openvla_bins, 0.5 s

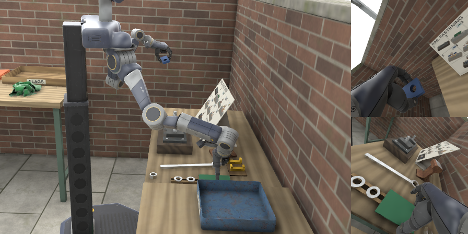R 175 231 1549, -4 92 38, 0 -38 93, 65, tips 15 -8 124, 15 101 125, 6 44 75, -10 40 66, -22 39 59. L -66 -363 2254, 23 75 62, -93 35 -8, 38, tips 15 -19 124, 23 -72 126, 5 -72 126, -10 -43 56, -22 -42 51. Base. Camera 820, 5 -93 -36

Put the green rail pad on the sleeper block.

125 140 133 128 128 128 173 128 128 128 128 128 128 128 128 128 128 128 128 128 128 128 128 128 128 128 128 128 62 128 128 128 128 128 128 128 128 128 128 128 128 128 128 128 128 128 128
